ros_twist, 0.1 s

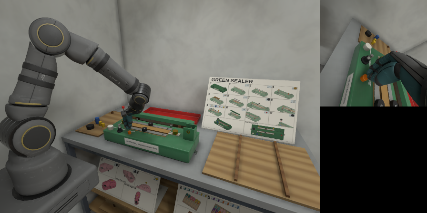R 406 -63 93, 3 5 -100, 43 90 5, 0, tips 13 38 102, 19 45 104, 5 43 103. Base. Camera -125 -499 437, 84 43 -34, 44 -90 -3

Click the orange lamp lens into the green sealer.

twist: {linear: {x: -0.004, y: 0.008, z: 0.010}, angular: {x: 0.00, y: 0.00, z: 0.00}}
gripper: {position: 0.000}
thumb: {thumb_x: -0.018, thumb_y: -0.118, thumb_z: 0.036}
index: {index_x: 0.016, index_y: 0.047, index_z: 0.020}
middle: {middle_x: 0.002, middle_y: 0.057, middle_z: 0.028}
cmd_vel: {linear: {x: 0.000, y: 0.000}, angular: {z: 0.00}}
